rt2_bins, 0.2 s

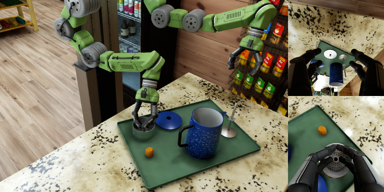R 477 -254 61, 27 -51 -82, -89 -46 0, 0, tips 18 -6 147, 18 8 147, -18 15 147, -18 -16 146. L 648 214 191, 3 -34 -94, 100 8 0, 77, tips 18 47 147, 18 -46 147, -18 -46 147, -18 46 147. Base. Camera 962 -796 730, -54 60 -59, 74 68 2

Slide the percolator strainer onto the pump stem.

0 128 128 128 128 128 128 255 128 130 127 128 125 127 128 125 127 128 131 127 128 128 128 128 128 128 97 128 128 128 128 128 128 128 128 128 128 128 128 128 128 128
